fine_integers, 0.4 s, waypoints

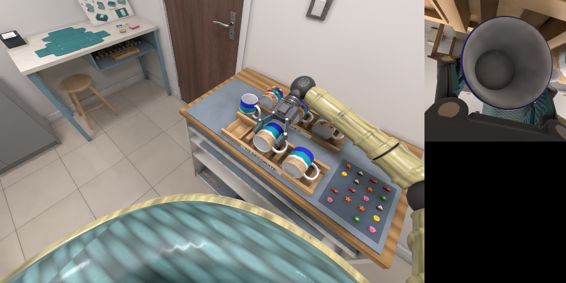R 582 75 919, -85 18 -50, -23 -97 6, 82. Base. Camera 114 38 1440, 52 31 -80, 52 -86 0
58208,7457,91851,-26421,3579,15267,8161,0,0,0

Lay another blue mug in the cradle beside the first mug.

58458,7438,91656,-26331,3524,15313,7183,-11,0,0
